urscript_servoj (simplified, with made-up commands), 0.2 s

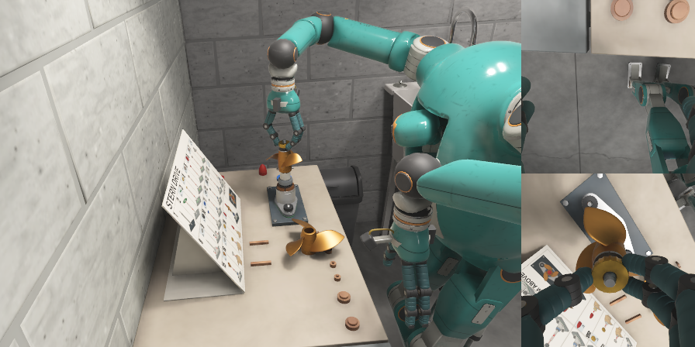R joints 103 63 -79 108 101 -86 -82, 444 -155 1009, 1 0 -100, -86 52 -1, 22, tips 0 -20 145, 12 20 146, -12 19 147. L joints 54 97 -52 143 -94 75 -27, 277 308 907, 0 0 -100, 0 -100 0, 126, tips 0 75 145, 12 -74 147, -12 -74 147. Torso joints 471. Base. Camera 535 842 1453, -2 -88 -47, -100 5 -5
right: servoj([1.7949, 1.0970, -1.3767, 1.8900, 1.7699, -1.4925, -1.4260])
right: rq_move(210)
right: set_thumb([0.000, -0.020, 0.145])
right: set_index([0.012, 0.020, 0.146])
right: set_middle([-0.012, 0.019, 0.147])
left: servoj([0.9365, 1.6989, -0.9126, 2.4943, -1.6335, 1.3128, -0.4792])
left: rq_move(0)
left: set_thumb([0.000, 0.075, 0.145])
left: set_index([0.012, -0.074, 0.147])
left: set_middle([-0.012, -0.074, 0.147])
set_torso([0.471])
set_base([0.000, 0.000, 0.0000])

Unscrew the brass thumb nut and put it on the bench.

right: servoj([1.7589, 1.0925, -1.3213, 1.8874, 1.7608, -1.5244, -1.9377])
right: rq_move(239)
right: set_thumb([0.000, 0.000, 0.136])
right: set_index([0.012, 0.003, 0.140])
right: set_middle([-0.012, 0.002, 0.140])
left: servoj([0.9344, 1.6981, -0.9142, 2.4948, -1.6353, 1.3122, -0.4786])
